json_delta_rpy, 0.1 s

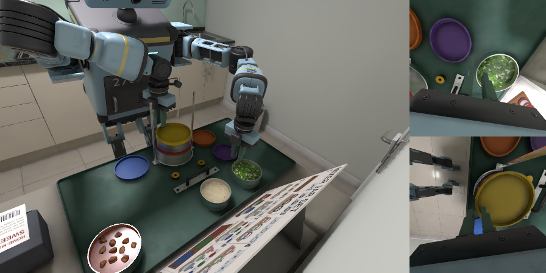R 353 -17 139, 0 1 -100, 93 36 1, 16. L 606 157 79, 0 1 -100, 98 19 1, 18. Base. Camera 953 -313 572, -60 53 -59, 61 79 9

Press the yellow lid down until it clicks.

{"right": {"position": {"x": 5.6, "y": 2.1, "z": 1.2}, "rotation": {"roll": -0.1, "pitch": -2.0, "yaw": 0.0}}}
